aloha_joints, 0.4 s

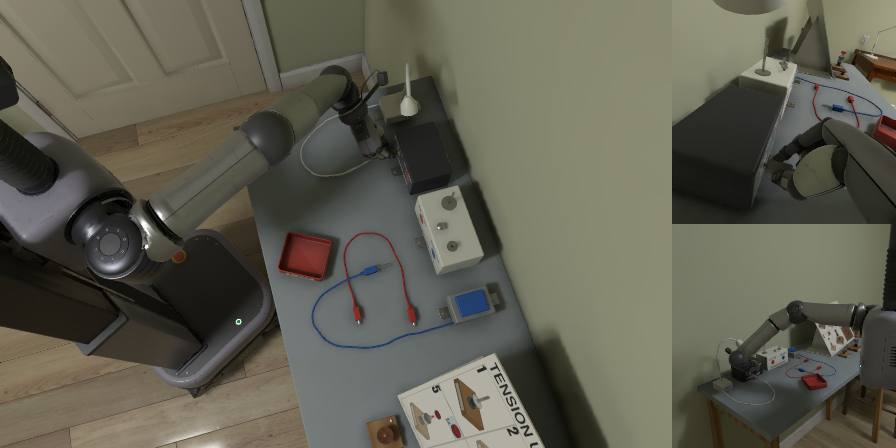R joints 99 7 27 57 99 81 7, 595 -251 47, 45 -39 -81, -65 -76 0, 0, tips 5 34 102, 13 50 106, 5 38 53, -9 36 47. Torso joints 741. Base. Camera 166 -579 1154, 19 25 -95, 71 -70 -4
[1.733, 0.130, 0.464, 1.004, 1.720, 1.410, 0.119, 0.00, 0.005, 0.034, 0.102, 0.013, 0.050, 0.106, 0.005, 0.038, 0.053, -0.009, 0.036, 0.047, 0.741, 0.000, 0.000, 0.000]

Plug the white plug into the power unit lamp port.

[1.706, 0.125, 0.464, 0.945, 1.714, 1.400, 0.086, 0.01, 0.018, 0.064, 0.084, 0.022, 0.014, 0.082, 0.005, 0.038, 0.054, -0.009, 0.036, 0.047, 0.741, 0.000, 0.000, 0.000]
